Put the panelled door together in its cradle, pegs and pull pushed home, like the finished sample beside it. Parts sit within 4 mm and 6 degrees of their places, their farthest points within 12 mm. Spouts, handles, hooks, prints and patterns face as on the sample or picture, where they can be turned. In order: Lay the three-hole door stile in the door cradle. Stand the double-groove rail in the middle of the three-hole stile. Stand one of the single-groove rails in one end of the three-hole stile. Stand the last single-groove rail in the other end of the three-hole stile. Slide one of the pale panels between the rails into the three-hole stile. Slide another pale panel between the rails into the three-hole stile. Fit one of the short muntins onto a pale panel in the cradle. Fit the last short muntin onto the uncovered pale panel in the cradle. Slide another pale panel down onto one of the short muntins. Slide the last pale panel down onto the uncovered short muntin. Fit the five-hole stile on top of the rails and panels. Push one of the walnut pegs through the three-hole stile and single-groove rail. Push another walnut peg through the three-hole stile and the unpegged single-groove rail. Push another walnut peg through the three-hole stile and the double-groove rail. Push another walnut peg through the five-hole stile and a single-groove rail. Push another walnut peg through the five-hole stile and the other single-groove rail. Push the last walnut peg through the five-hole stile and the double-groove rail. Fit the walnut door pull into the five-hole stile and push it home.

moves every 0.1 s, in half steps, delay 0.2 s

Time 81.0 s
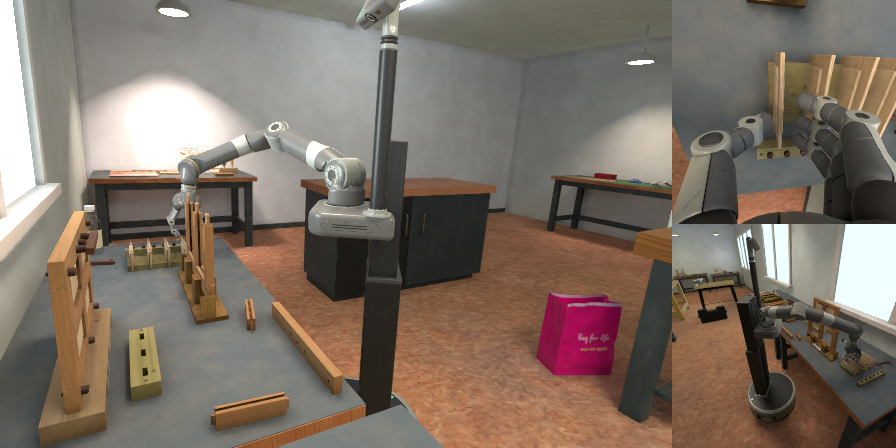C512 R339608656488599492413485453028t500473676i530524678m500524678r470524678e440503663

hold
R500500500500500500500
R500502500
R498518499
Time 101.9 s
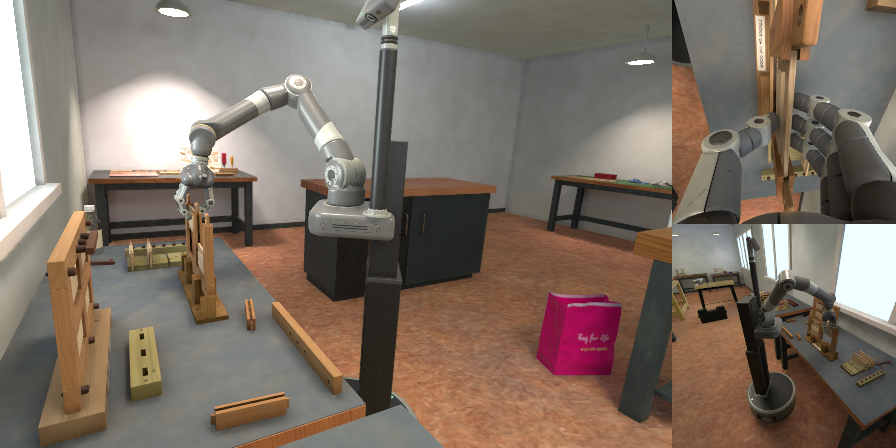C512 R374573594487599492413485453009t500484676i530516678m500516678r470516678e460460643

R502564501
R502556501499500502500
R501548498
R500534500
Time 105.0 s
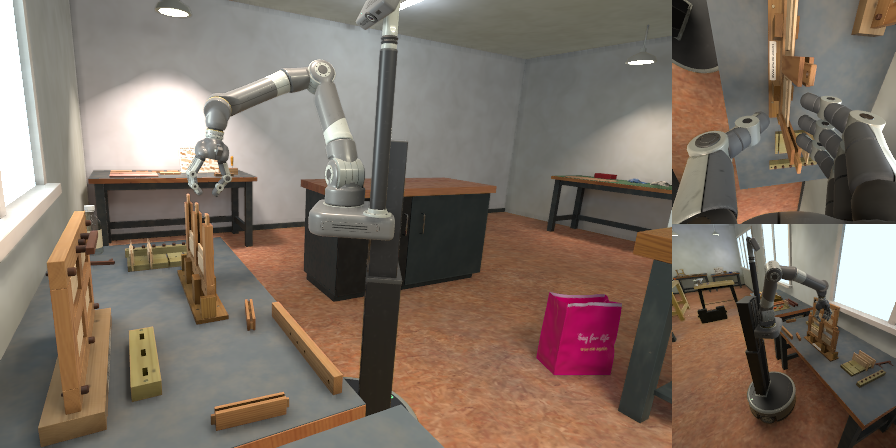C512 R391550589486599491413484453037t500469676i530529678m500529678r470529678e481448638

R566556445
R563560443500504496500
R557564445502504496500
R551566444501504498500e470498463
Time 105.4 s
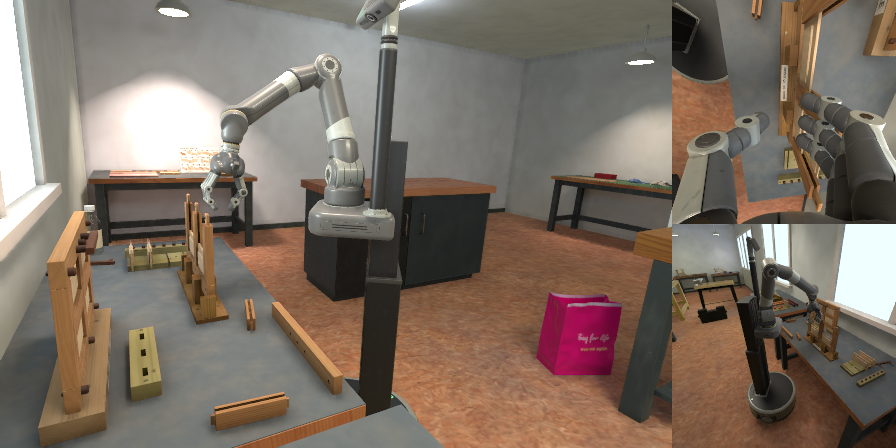C512 R407562577487599491413485454037t500469676i530529678m500529678r470529678e487443631

R548564444499504497500e454510484
R546564445499504497500e436522497
R544566444501506498500e421530498
R543566441502506496500e412536491
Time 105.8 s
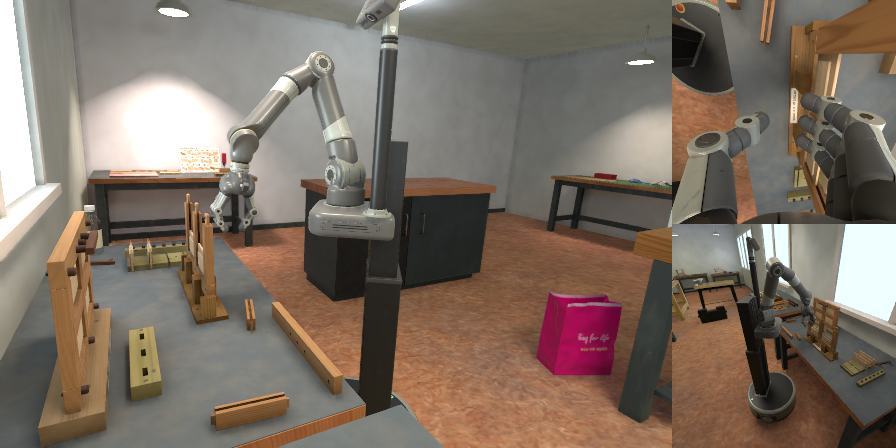C512 R419577564489599493411487457037t500469676i530529678m500529678r470529678e480443624

R541566441502506496500e405544482
R537566440501506498500e401554476
R537568440501508498500e402562467
R536568438502508496500e411558445
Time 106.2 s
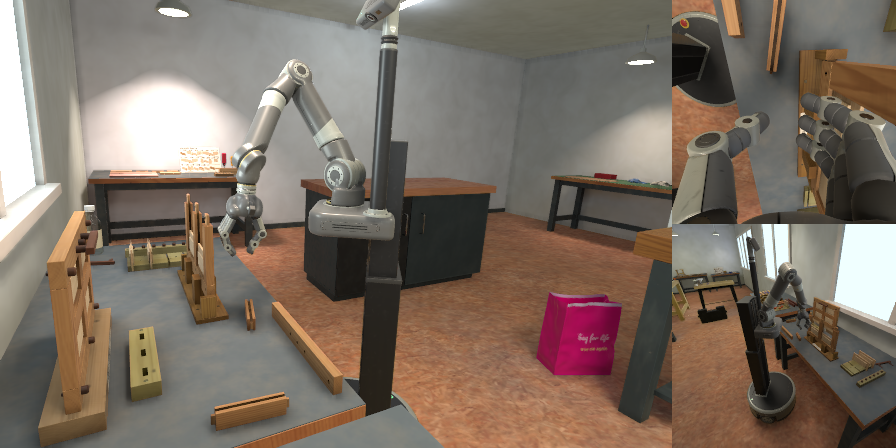C512 R428592551491600495409490461037t500469676i530529678m500529678r470529678e460451621

R533566436502508496500
R529566438502510496500
R527568442500510496500
R519562456499508497500
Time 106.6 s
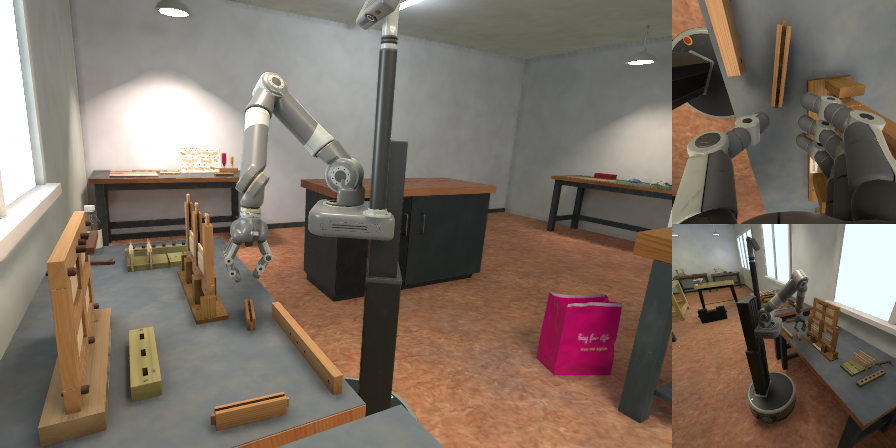C512 R436607537494600498406494466037t500469676i530529678m500529678r470529678e440464609

R511548476500504500500
R506530489e481528481
R502512496e490514497
hold
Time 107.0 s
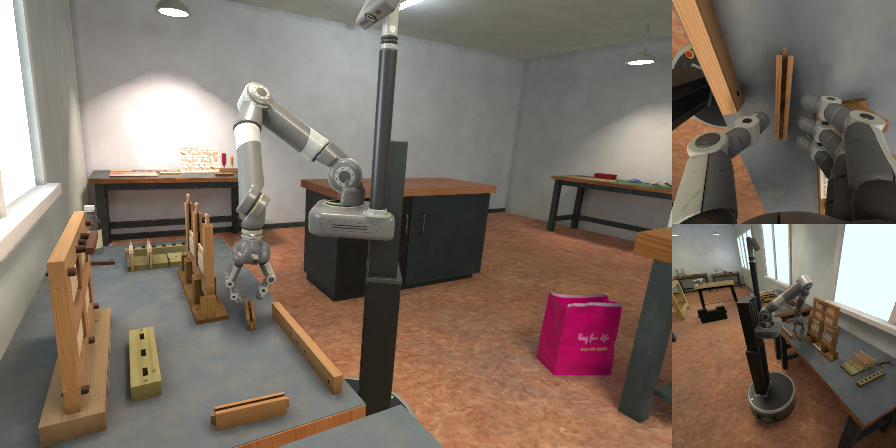C512 R439620529496600499404496471037t500469676i530529678m500529678r470529678e430475594

hold
hold
R502514501501500498500
R503530499501502498500
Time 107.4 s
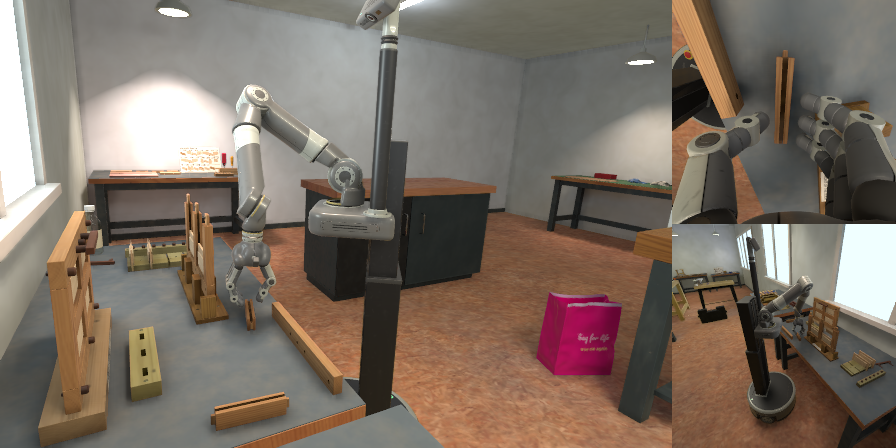C512 R439621529496600498404495471037t500469676i530529678m500529678r470529678e429477593

R501536498
R501534498t500505500i500495500m500496500r500497500
R502530501t500506500m500495500r500496500
R501526503i500495500r500496500
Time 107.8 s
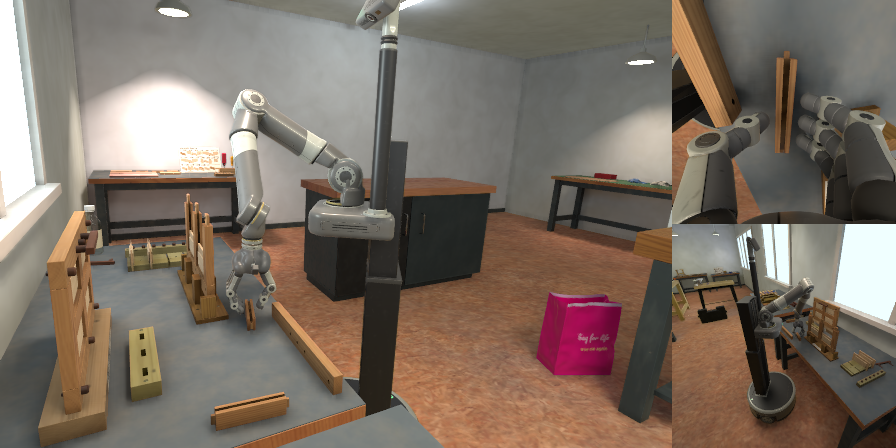C512 R440627529496600499404496472037t500469676i530529678m500529678r470529678e427481591

R500516500t500506500i500495500m500495500r500496500
Rt500506500i500495500m500495500r500496500
Rt500505500i500495500m500495500r500496500
Rt500505500i500494500m500495500r500496500
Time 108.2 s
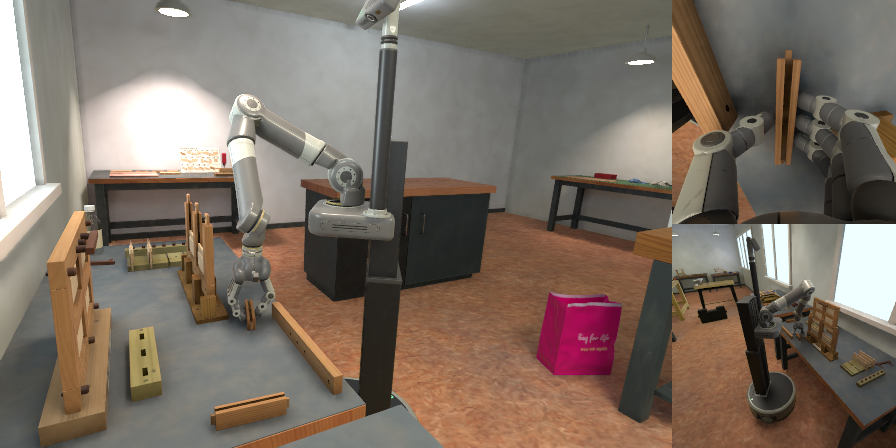C512 R440632529496600499404496472025t500475676i530523678m500523678r470524678e425485588

Rt500500499i500499500m500500499r500496501
Rt500505498i500497499m500498499r500499500
Rt500513495i500494497m500494498r500496498
Rt500521492i500490496m500490497r500492496
Rt500522491i500489496m500489497r500490496
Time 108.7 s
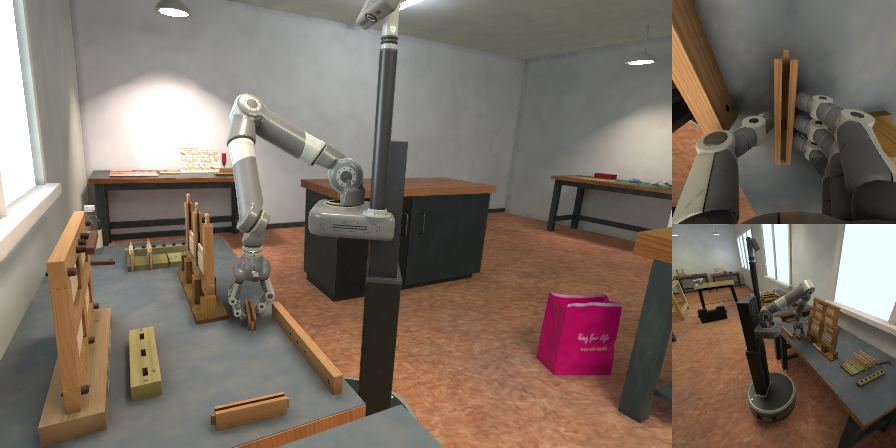C512 R440632529496600499404496472021t500477676i530520679m500521678r470521679e425485588

R500498500
R500486500i500488496
R500474500m500489496
R500468500r500490496
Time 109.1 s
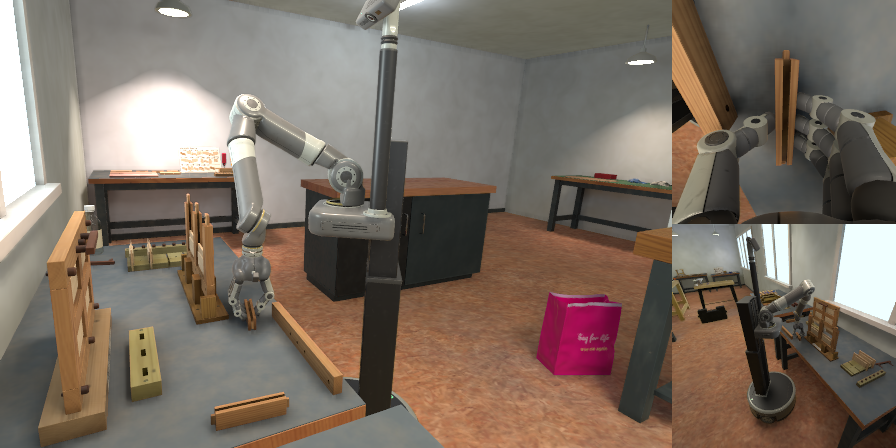C512 R440632529496600499404496472018t500479676i530519678m500520678r470521678e425485588

R502466501
R498458504
R496448507
R488438526500498500500e528458554
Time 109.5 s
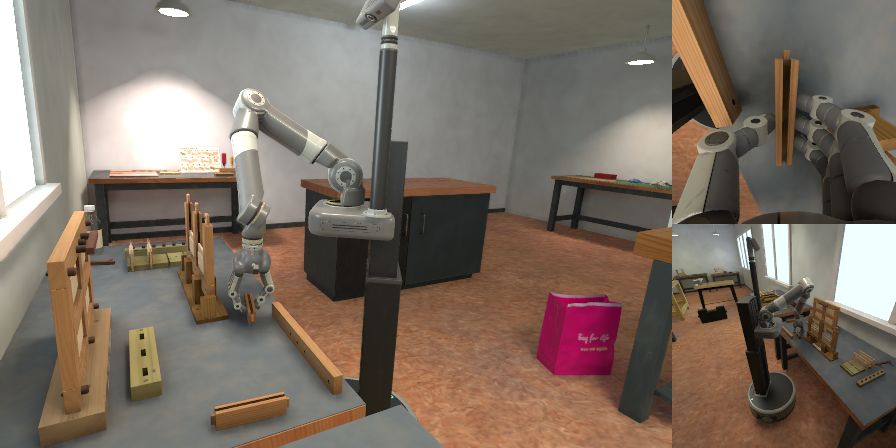C512 R440625529496600499404496472018t500479676i530519678m500520678r470521677e428480590

R482434545500496500500
R474432561500496500500
R468432567501496498500
R465432568501496498500
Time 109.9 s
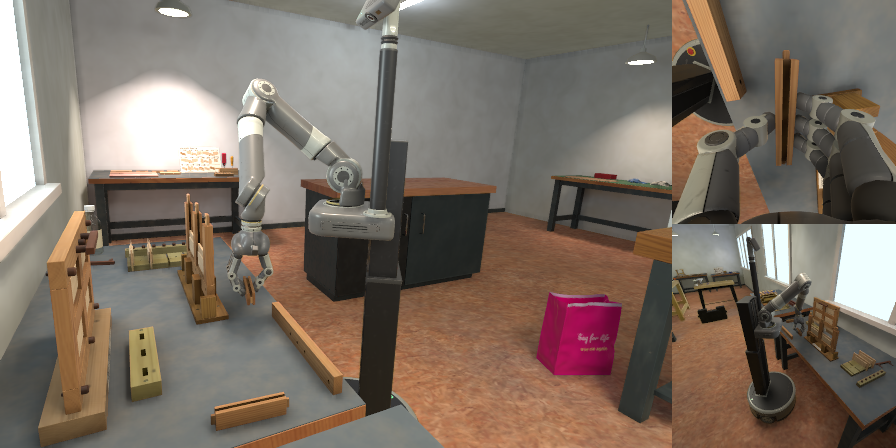C512 R437612534496600499405495470018t500479676i530519678m500520678r470521677e435470601

R464432567501494498500e559466584
R461432568e560472583
R458432566500496500500e561476572
R454432564500494500500e561482563
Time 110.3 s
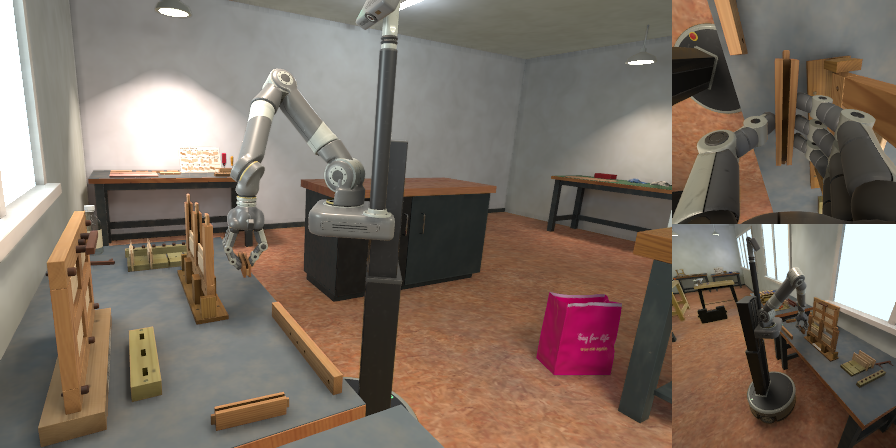C512 R431599547496600499406496468018t500479676i530519678m500520678r470521677e448459620

R453434561501494498500e556488556
R450434562501496498500e551492548
R447434560500496500500e543496542
R445434559500494500500e536500535
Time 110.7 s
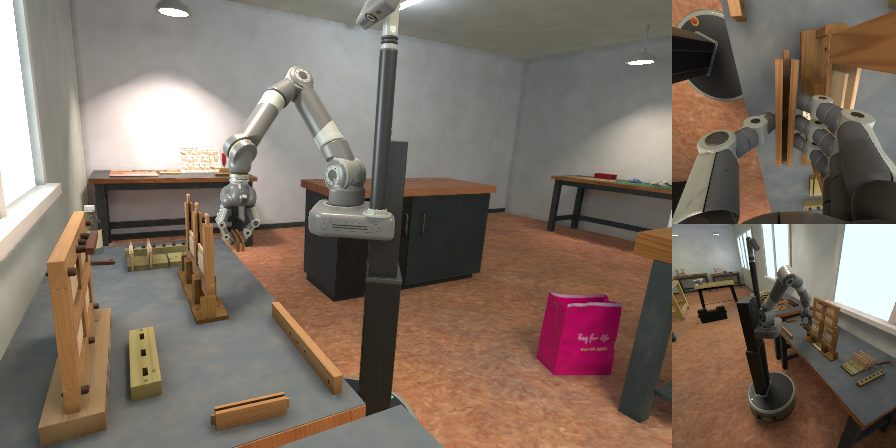C512 R421581563496600498407496463018t500479676i530519678m500520678r470521677e462455635

R443436558503494499500e528502529
R440438556503494499500
R436438554500494500500
R433440552500494500500
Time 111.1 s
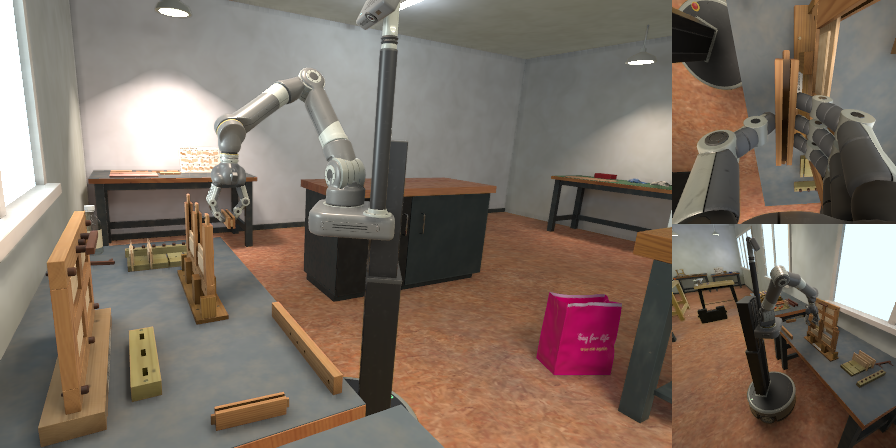C512 R409567577496600498409496459018t500479676i530519678m500520678r470521677e471454644

R430442549502494501500
R424448543502494501500
R419458536502494501500e462516498
R418476521e448524495
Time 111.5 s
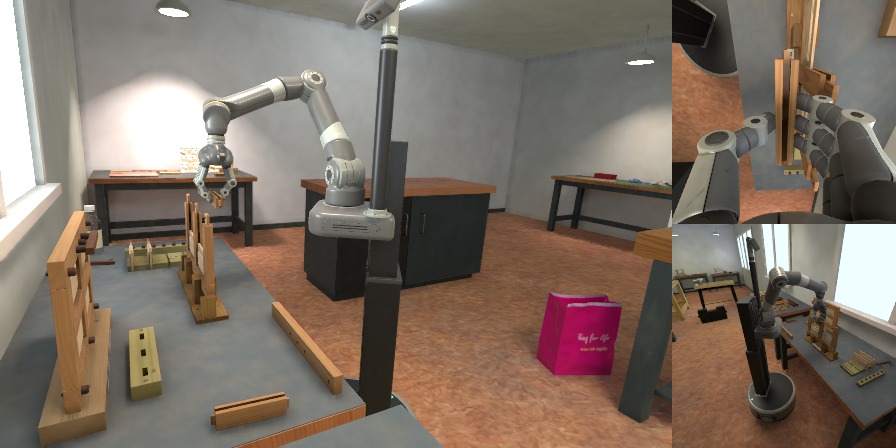C512 R394553588497600498411496455018t500479676i530519678m500520678r470521677e472455646

R421492507500498500500e440528488
R437504495
R456510492
R480508496
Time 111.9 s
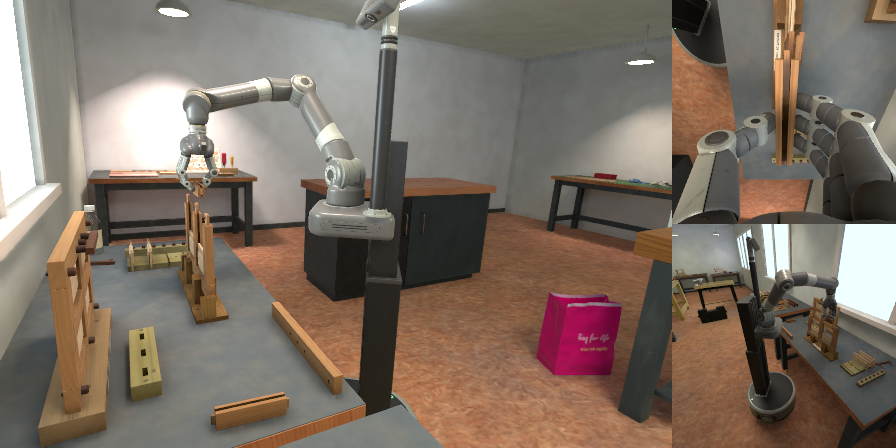C512 R376547593497600497412496452018t500479676i530519678m500520678r470521677e462460645

hold
hold
hold
R511506504499502502500
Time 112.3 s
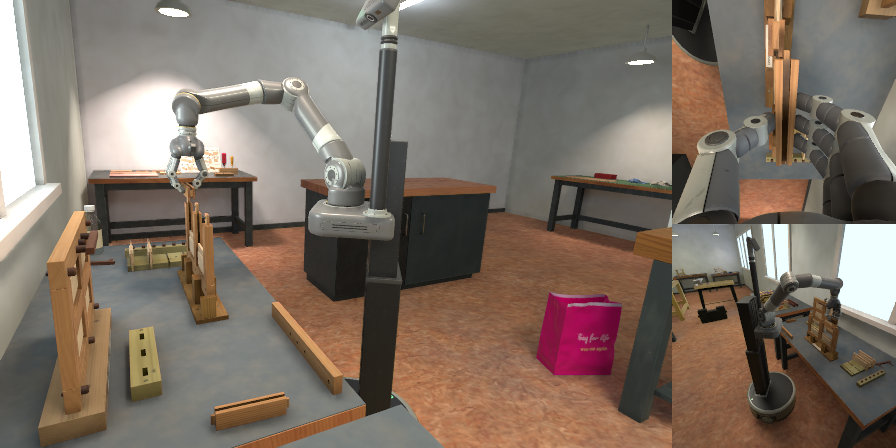C512 R370549592497600498413496452018t500479676i530519678m500520678r470521677e456463643

R520510509498504504500
R518512510498504504500
R509516505
R502520501
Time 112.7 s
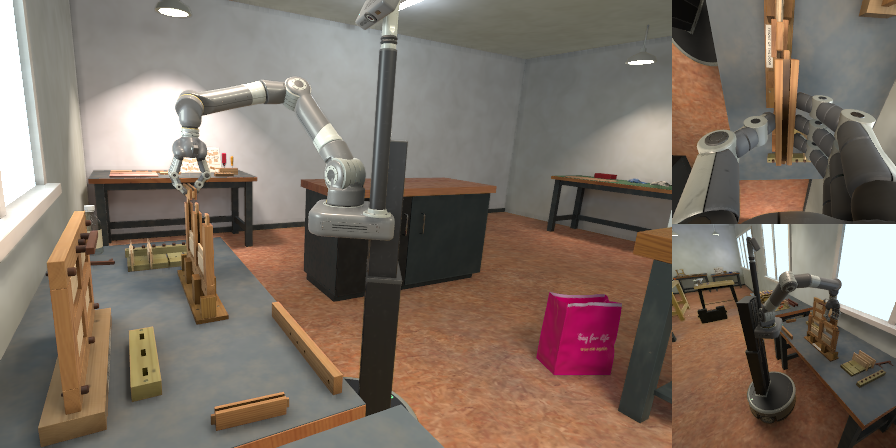C512 R372550593496600497412495452018t500479676i530519678m500520678r470521677e459462645

R498522499
R500522500
R502524501e491512509
R500524500
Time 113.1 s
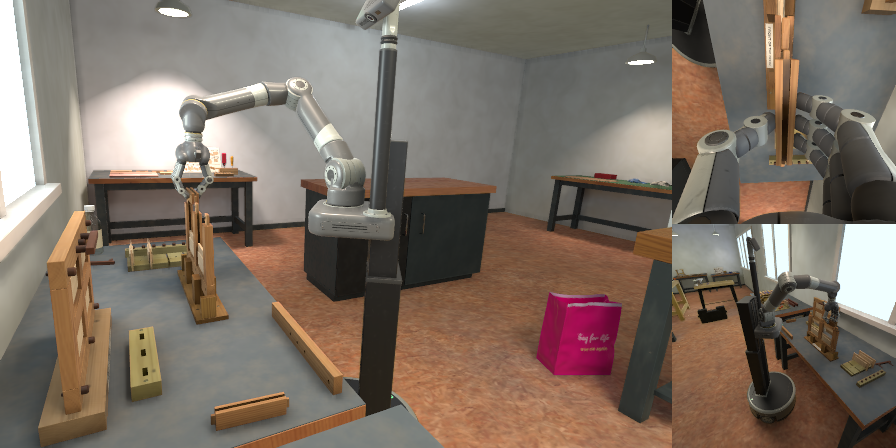C512 R373554594495600497412494454018t500479676i530519678m500520678r470521677e459463646

R500522500
R500520500
R500520500
R499520502
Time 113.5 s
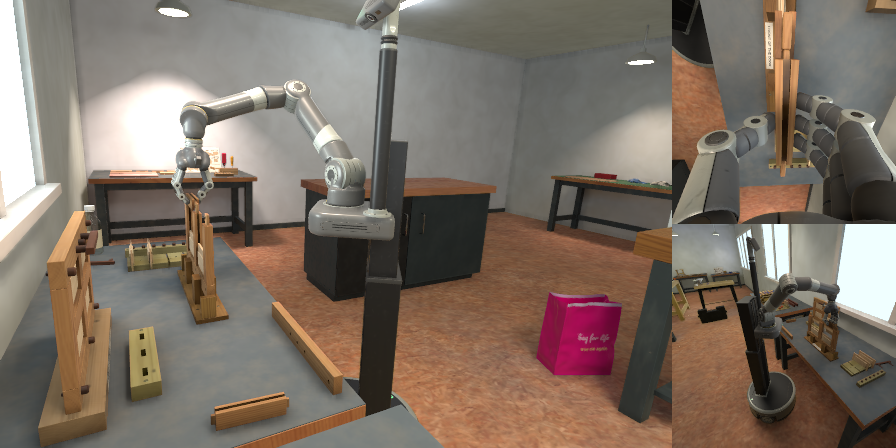C512 R374559594495600497412494454017t500479676i530519678m500520678r470521677e458465647

R499520502
R499518502
R502516501
R500510500
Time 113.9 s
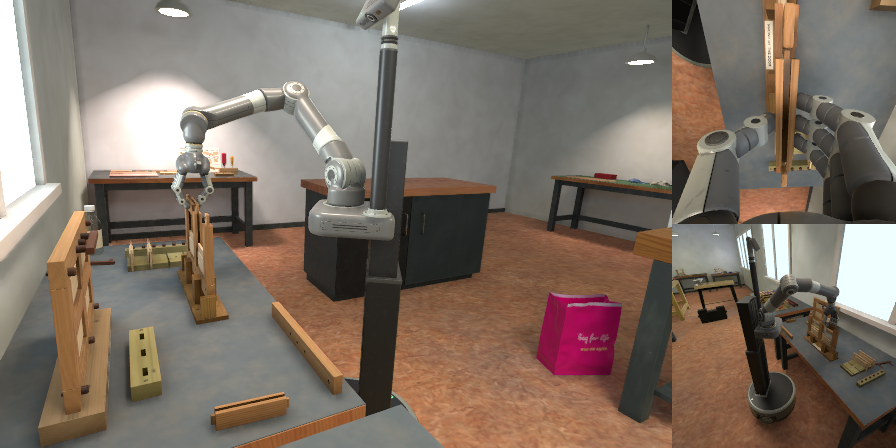C512 R373563594495600497412494454017t500480676i530519678m500520678r470521677e456466648

R500504500
hold
hold
R500520500
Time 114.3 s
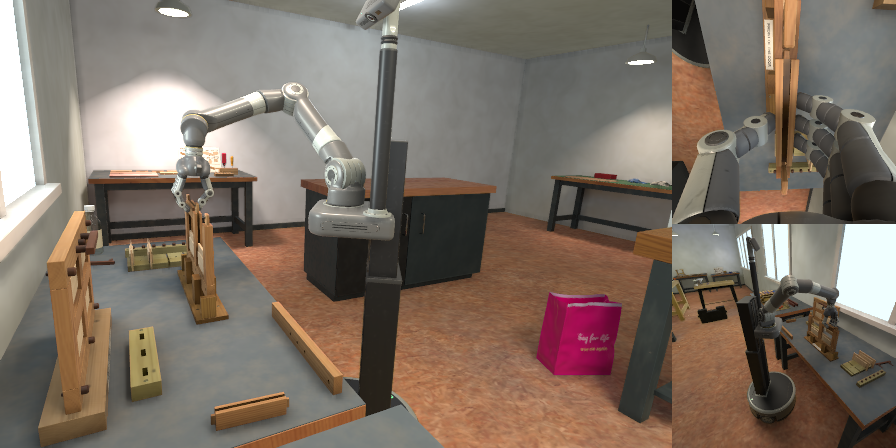C512 R374566594495600497412494454017t500480676i530519678m500520678r470521677e456467648

R500542500498500499500e483522511
R500558500e478530515
R499564502498500499500e477530513
R502560501498500499500e479528509
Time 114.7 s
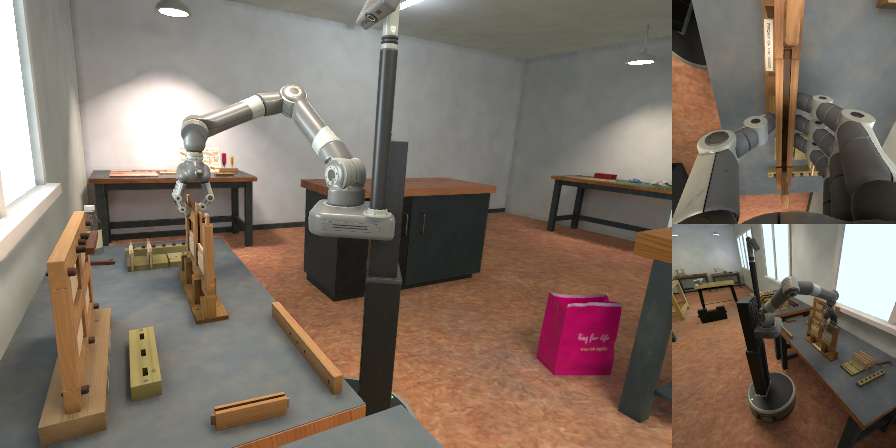C512 R374571594495600496412494454017t500480676i530519678m500520678r470521677e454469649

R502552501e482524508
R500538500
R500526500500500500500
R500520500
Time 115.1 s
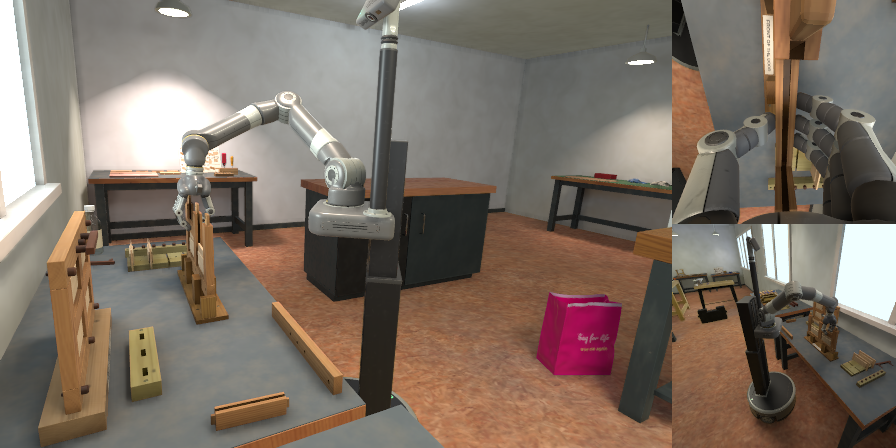C512 R374583594496600495411494454017t500480676i530519678m500520678r470521677e449475652

R499516502
R499514502
R500514500
hold
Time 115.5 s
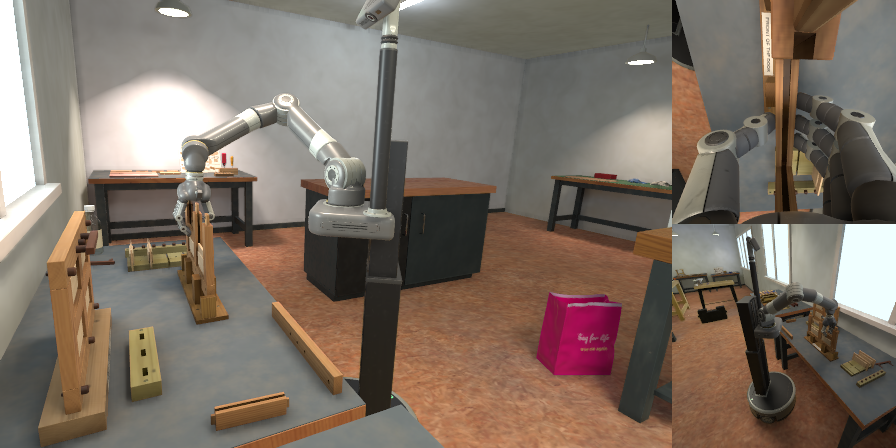C512 R374587594496600495411494454017t500480675i530519678m500520678r470521677e448477652

Rt500519492i500487495m500489497
R500506500
R502500501
hold
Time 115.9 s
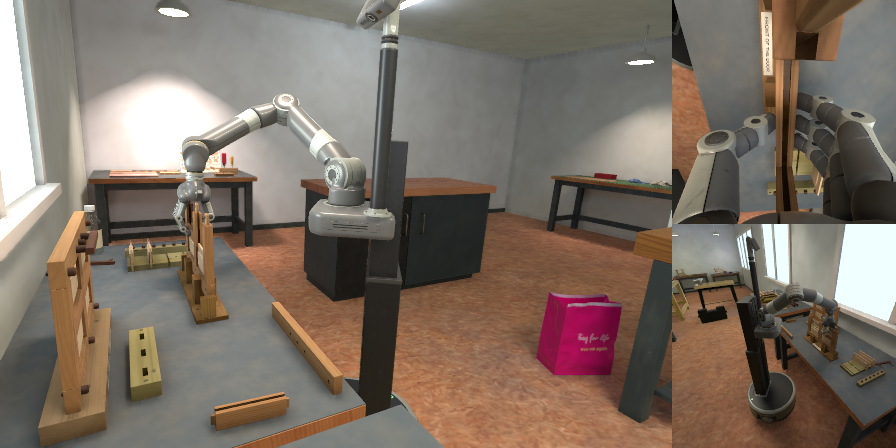C512 R374587594496600495411494454017t500480675i530519678m500520678r470521677e447477652

R500500500
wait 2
Rt500510497i500493498m500494499r500495499
R500498500t500501500i500499500m500499500r500499500
Rt500499500i500501500m500501500r500501500
R500494500t500498500i500503500m500503500r500503500
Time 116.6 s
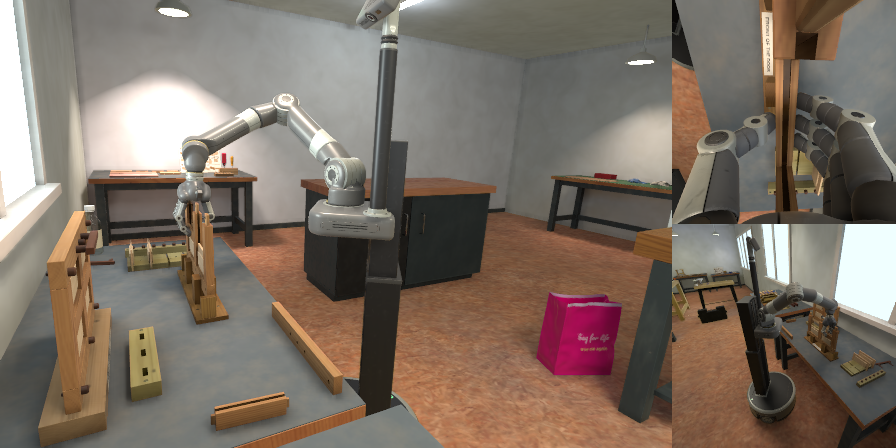C512 R374587594496600495411494454018t500479676i530520678m500521678r470522677e448477652

R500474500t500497499i500504499m500504499r500504499
R500448500t500494500i500506500m500505500r500505500
R500424500t500494500m500503500e527474496
R500410500t500496500i500503500r500500501
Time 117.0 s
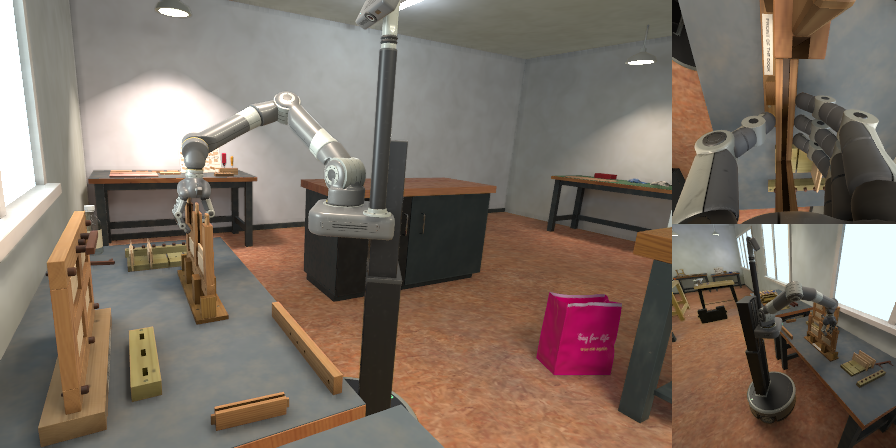C512 R374583594496600495411494454025t500476676i530523678m500524678r470525677e449475651

R499408502r500499501
R501414498t500497500i500503500m500503500r500502501
R503430495t500497500r500502500
R507446488499498497500i500502500e511484492
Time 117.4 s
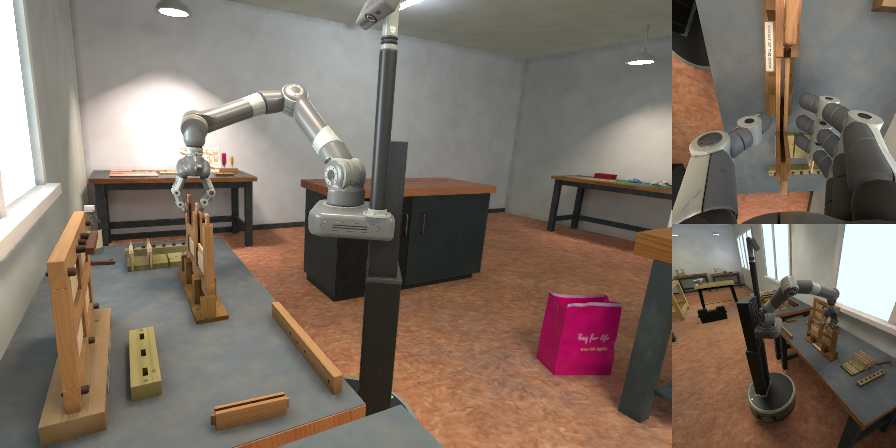C512 R374563594496600495411494454031t500472676i530527678m500526678r470527678e456468649

R518462467499492497500e507488490
R531472444500488500500e508484481
R542478423502484501500e503482477
R549484410502482501500
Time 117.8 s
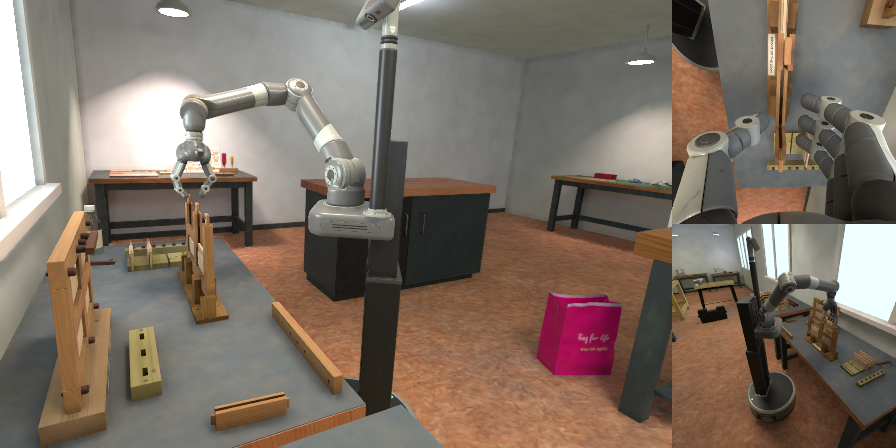C512 R377552589497600494413494451037t500469676i530529678m500529678r470529678e459463646

R551490410500480500500
R551492410498480499500
R552494408500480500500e488494471
R555496407500480500500e483498468
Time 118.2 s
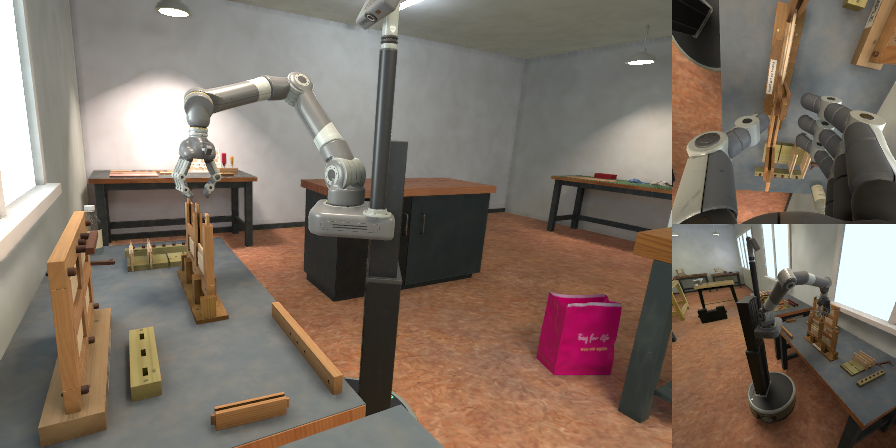C512 R388549569497600495421494439037t500469676i530529678m500529678r470529678e460459640

R554498409498480499500e482496465
R554500409498480499500e480496462
R553504411500480500500e477500458
R553508411500480500500e475504454
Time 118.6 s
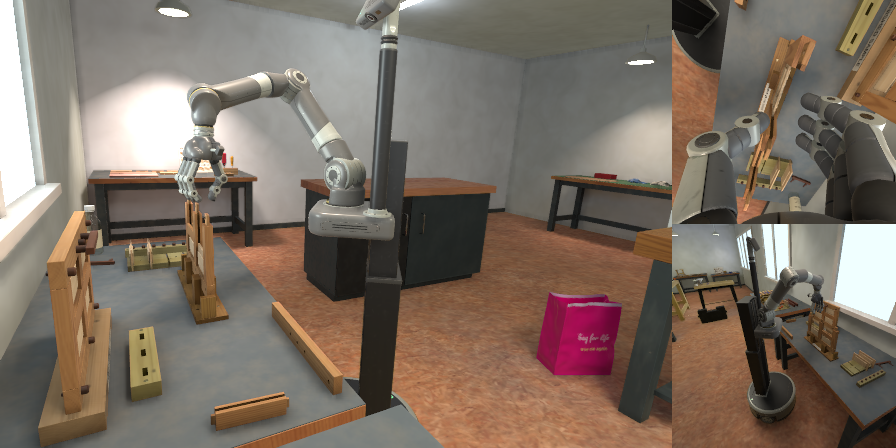C512 R400548548498600495432494427037t500469676i530529678m500529678r470529678e457457632

R552512408500478500500e470506450
R551518410498478499500e468510446
R549524410497478501500e467514443
R548530412499478502500e464518440
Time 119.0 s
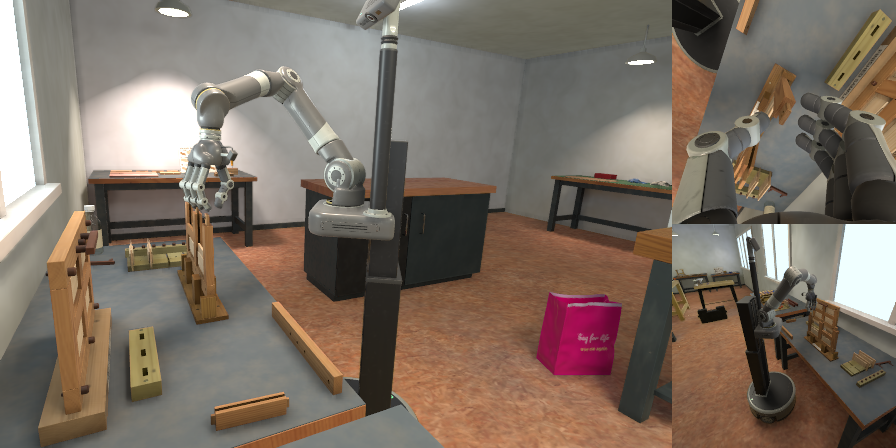C512 R412550528498600495445495417037t500469676i530529678m500529678r470529678e451457621

R547536414500478500500
R545542413498478499500
R544546415497478501500
R542548418497478501500
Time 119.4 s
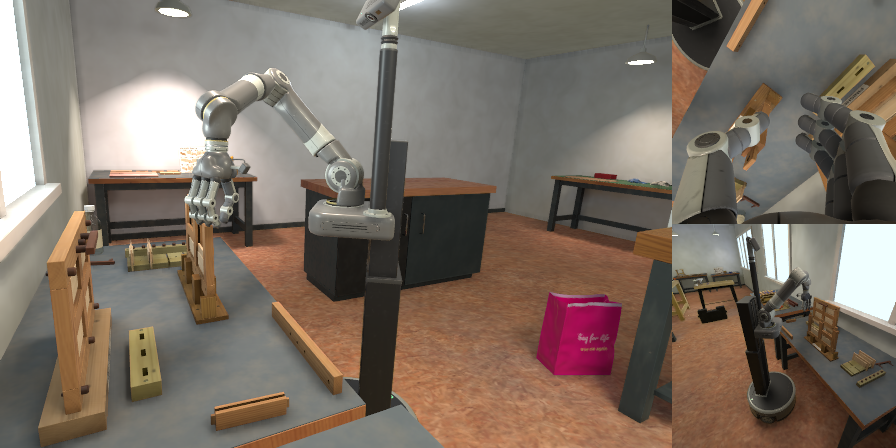C512 R422558508499600495460495408037t500469676i530529678m500529678r470529678e443461606

R542550418499478502500e470540425
R538552418499478502500
R538556418497478501500
R539556419497478501500
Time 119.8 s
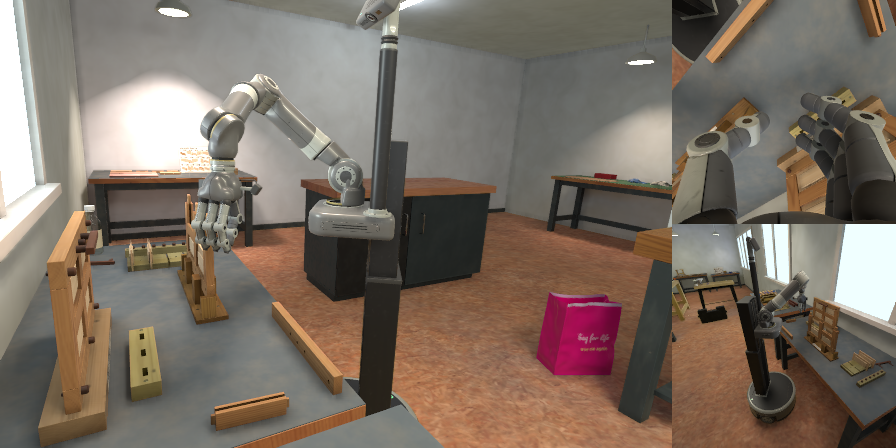C512 R432569489499600495476495403037t500469676i530529678m500529678r470529678e436469589

R538556421499478502500
R537556420499478502500e496554418
R537556420498478499500
R537556420498478499500
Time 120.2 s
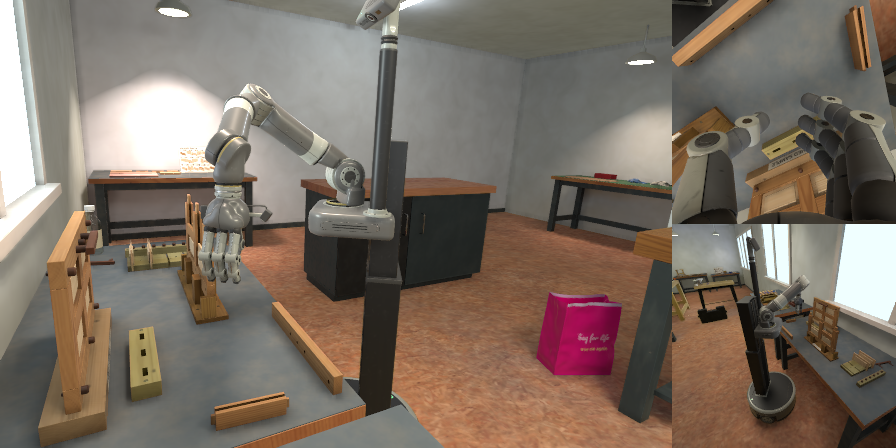C512 R440580473500600496491496400037t500469676i530529678m500529678r470529678e434479569

R537556420497478501500
R537554420499478502500
R536554417499478502500e529562422
R536554417497478501500e531566426
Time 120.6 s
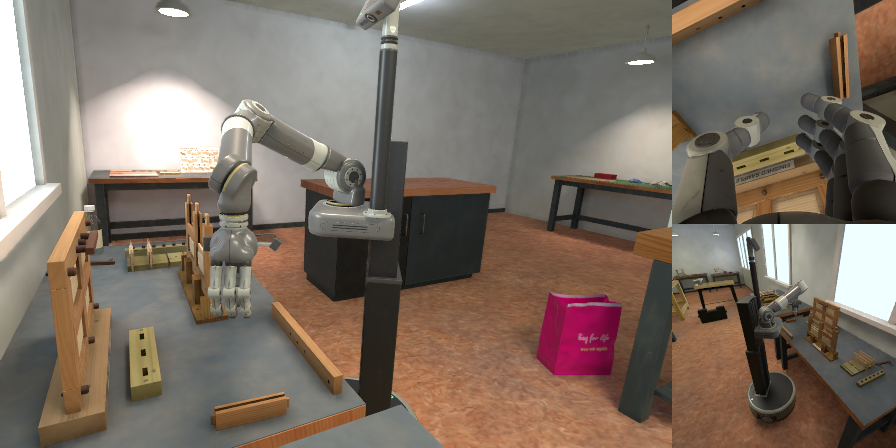C512 R449595452501600496511496401037t500469676i530529678m500529678r470529678e436492550

R536554417497478501500e540568426
R533552418497478501500
R532556424497478501500
R527558433497482501500
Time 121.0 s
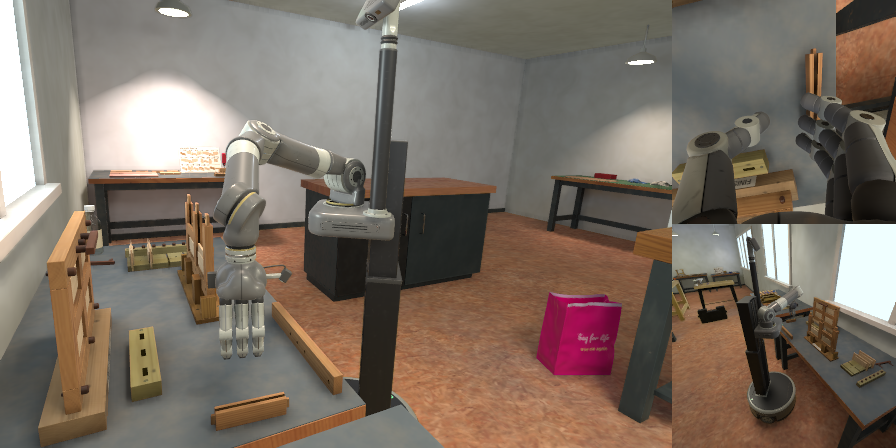C512 R458607434502600497528496404037t500469676i530529678m500529678r470529678e444507532

R518550455497488501500
R508540477497494501500
R499520493497498501500
hold
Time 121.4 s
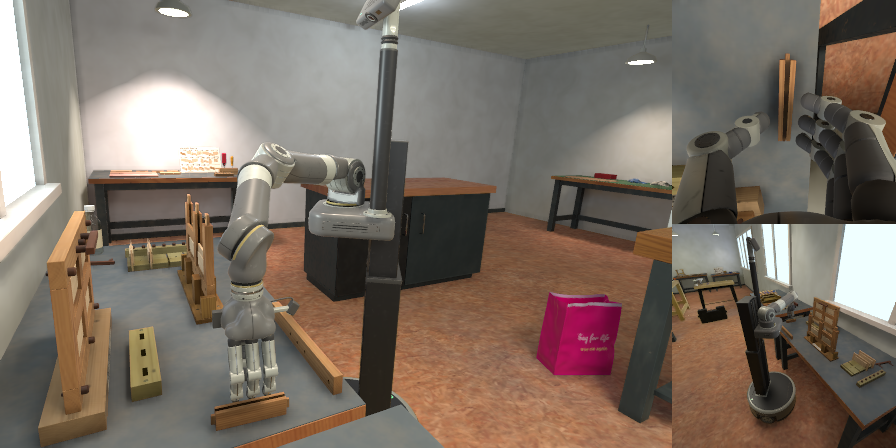C512 R464619421502600497539496408037t500469676i530529678m500529678r470529678e457521519

R497498501
hold
hold
hold
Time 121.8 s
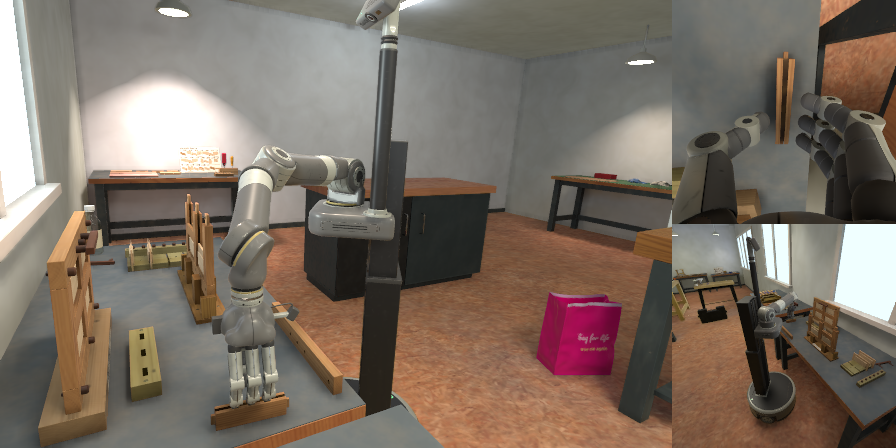C512 R464621421502600496540496408037t500469676i530529678m500529678r470529678e458523518

R500498500
hold
R500498500
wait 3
R499516502
R499530502500498500500
R500538500
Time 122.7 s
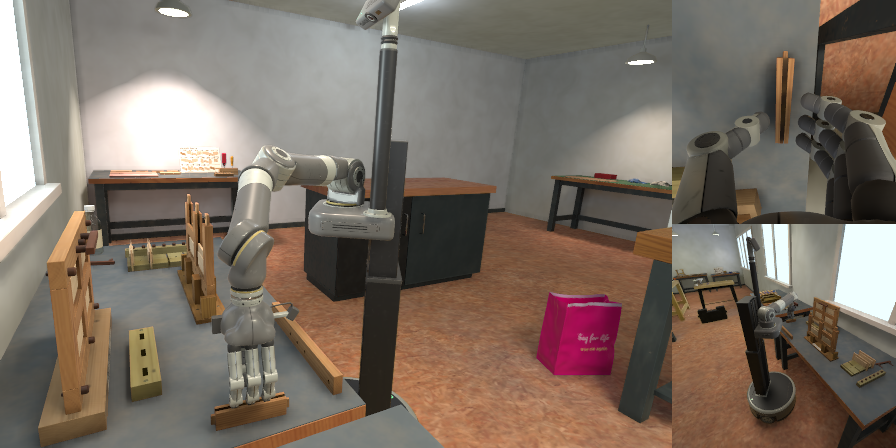C512 R463621421502600496539495408037t500469676i530529678m500529678r470529678e458523518

R500536500t500504500i500495500m500496500r500496500
R500532500t500505500m500495500r500495500
R500526500i500494500m500495500r500495500
R500516500t500505500i500494500m500495500r500495500
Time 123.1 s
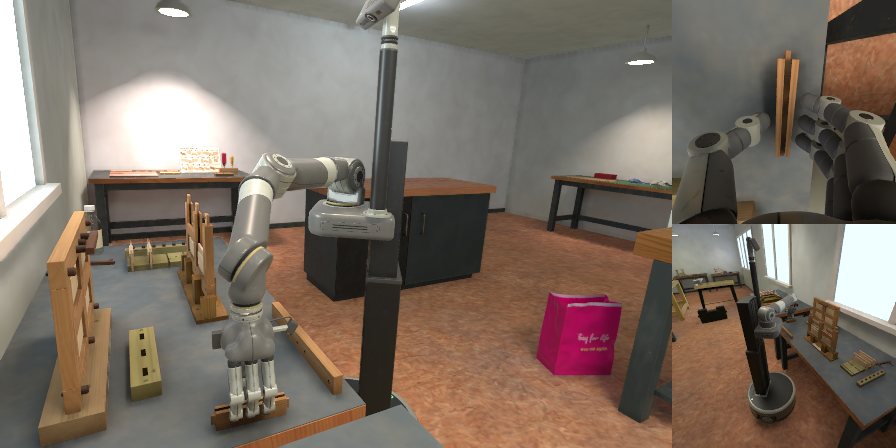C512 R463629421502600496540496409034t500470676i530527678m500527678r470527678e458527517

R500504500t500505500i500494500m500495500r500495500
Rt500505500i500494500m500495500r500495500
Rt500505500i500494500m500495500r500495500
Rt500499500i500499500m500495500r500499500
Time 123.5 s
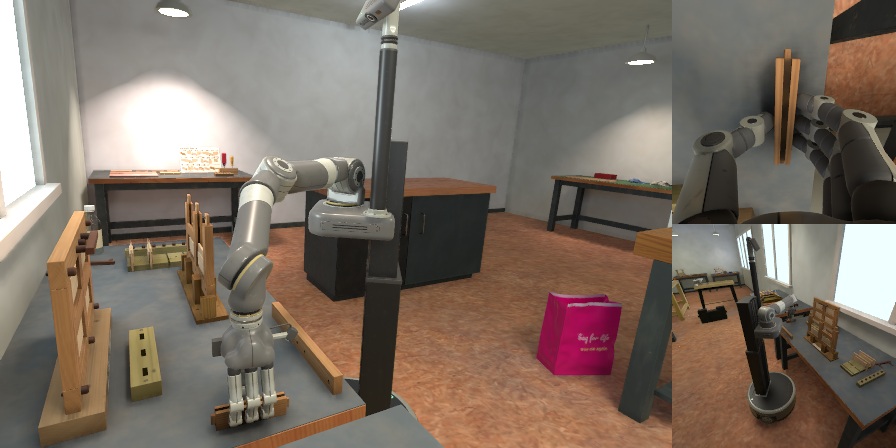C512 R463632421502600496540496409022t500476676i530521678m500521678r470521678e459530517

Rt500504498i500497498m500498499r500498499
Rt500513495i500493497m500495498r500494498
Rt500521491i500490496m500492496r500490496
Rt500522491i500489496m500490496r500489496
R500496500
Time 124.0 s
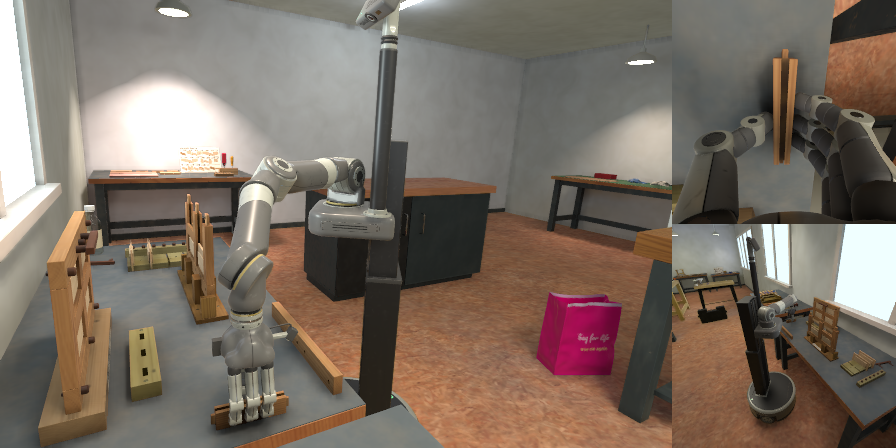C512 R463632421502600496540496409020t500476676i530518678m500519678r470520678e459530517

R500486500t500520492
R500474500
R499466502e491482509
R501462503e492480507
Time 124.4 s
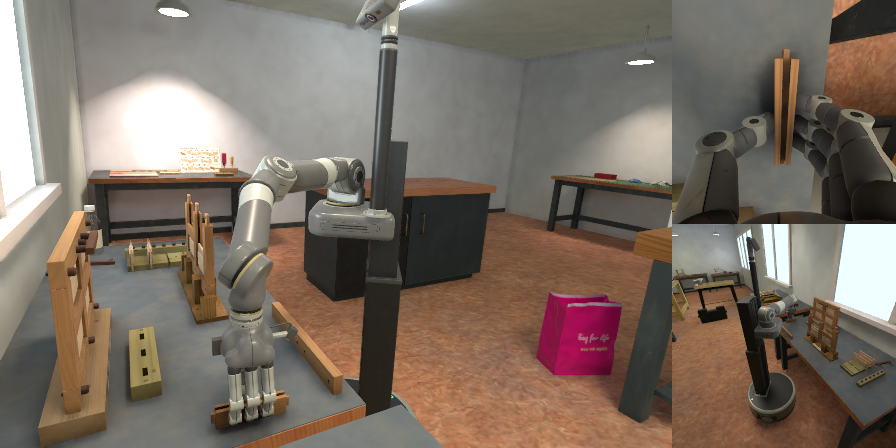C512 R463631421502600496540496409018t500478675i530518678m500519678r470519678e459529517

R498456504e492476507
R493448510500504500500
R478446529500512500500
R462444550500518500500
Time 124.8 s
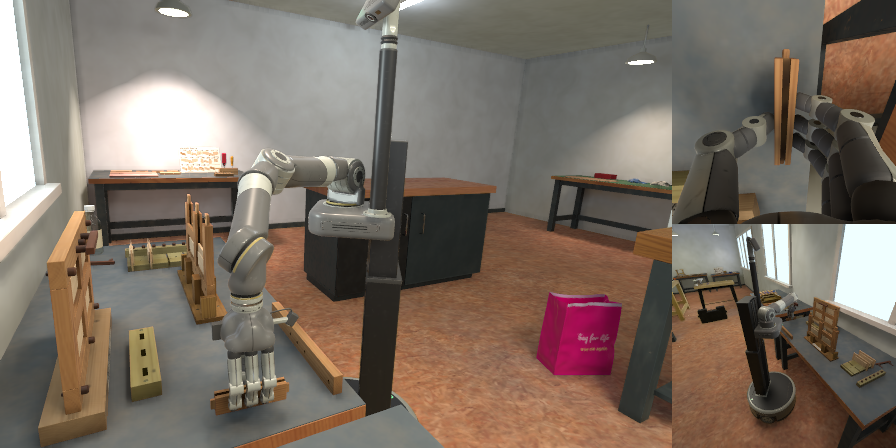C512 R463623421502600496540495409018t500478675i530518678m500519678r470519678e457524518

R450448566501522498500
R447450573501526498500
R445448577501528498500
R445448577503526499500e454448573
